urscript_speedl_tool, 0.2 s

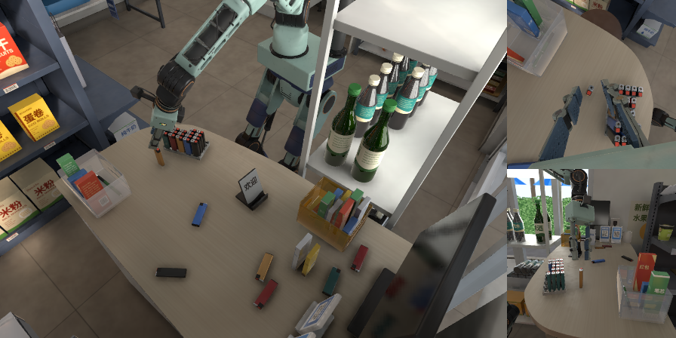R -298 733 724, -42 89 20, 0 -22 98, 40. Base. Camera 866, 0 77 63, 100 0 0

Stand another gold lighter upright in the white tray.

speedl(in_tool([0.007, 0.008, 0.011, 0.65, -0.33, -1.31]), a=5)
rq_move(181)
set_base([0.000, 0.000, 0.00])
